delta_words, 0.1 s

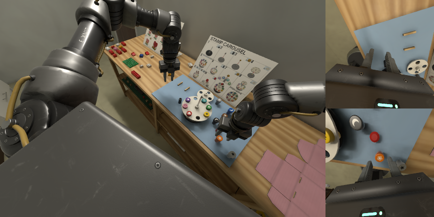R 292 511 183, 0 100 0, 90 0 -43, 43. L 37 463 534, 0 100 0, 98 0 21, 34. Camera 597, 0 83 56, 100 0 0

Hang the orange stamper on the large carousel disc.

R down 15 L right 0
